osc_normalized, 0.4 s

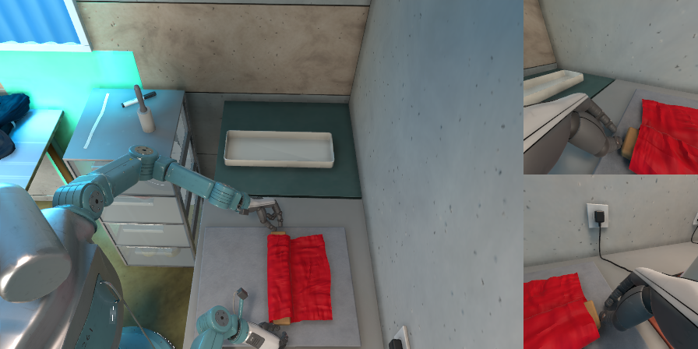R 595 57 28, 41 48 -77, 75 -66 -1, 1, tips 15 35 124, 16 60 125, 6 43 75. L 573 395 29, 48 -42 -77, -65 -76 1, 2, tips 15 -35 124, 15 -60 126, 7 -43 74. Camera 567 -306 1194, -4 62 -79, 100 6 0

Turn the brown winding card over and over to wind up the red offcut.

[0.018, -0.002, 0.068, 0.000, 0.000, 0.000, 0.91, -0.001, -0.006, 0.000, 0.000, 0.000, 0.000, 0.000, 0.000, 0.000, 0.017, -0.004, 0.069, 0.000, 0.000, 0.000, 0.90, 0.000, 0.000, 0.000, 0.000, 0.000, 0.000, 0.000, 0.000, 0.000]
